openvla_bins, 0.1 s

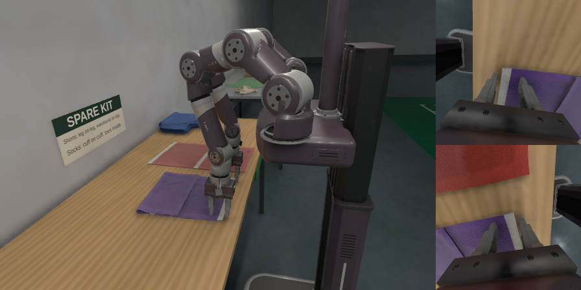R 53 142 1184, -1 92 39, 97 11 -22, 46. L 6 232 960, -1 92 39, -97 -10 22, 45. Base. Camera 1401, -5 -92 -38

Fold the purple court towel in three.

128 129 128 128 128 128 124 129 129 128 128 128 128 122 128 128 128
